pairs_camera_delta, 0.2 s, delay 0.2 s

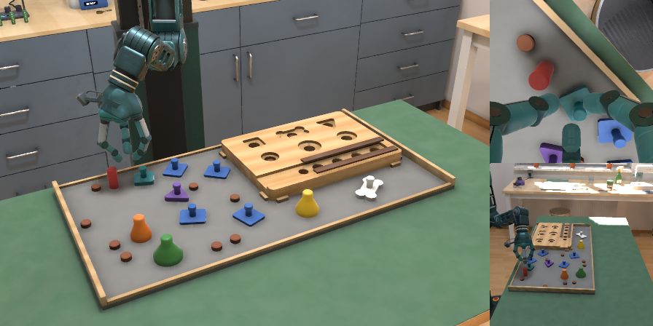R -263 -24 1271, 3 86 50, 75 -35 56, 27, tips 0 -22 152, 19 11 153, -18 11 152. Base. Camera 699, -2 -86 -50

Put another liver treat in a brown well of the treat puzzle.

position x=-69 y=+22 z=-25 rotation rx=+0.2 ry=+5.5 rz=+3.9 grip=-1 thumb thumb_x=+0 thumb_y=+0 thumb_z=+0 index index_x=+0 index_y=+0 index_z=+0 middle middle_x=+0 middle_y=+0 middle_z=+0 | base forward=+0 left=+0 turn_left=+0.0
